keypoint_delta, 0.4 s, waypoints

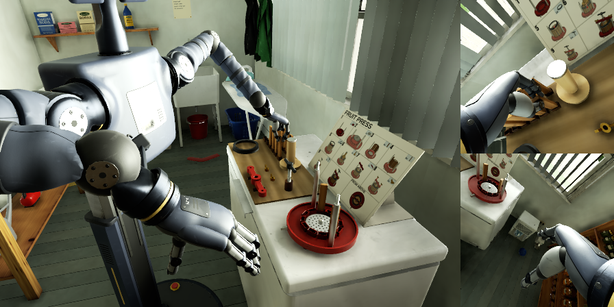R -45 341 301, 0 100 0, 99 0 16, 96, tips 15 -12 123, 21 106 124, 4 106 125, -13 107 122, -28 104 102. L 206 549 1178, 0 100 0, -98 0 -20, 5, tips 15 -38 124, 24 -59 125, 6 -58 125, -10 -41 63, -21 -40 56. Base. Camera 667, -2 46 89, 100 5 0

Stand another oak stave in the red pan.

R500500500 L495463477504500501494500497t501485495i499508497m500508496r500500496l500499497 B500500500
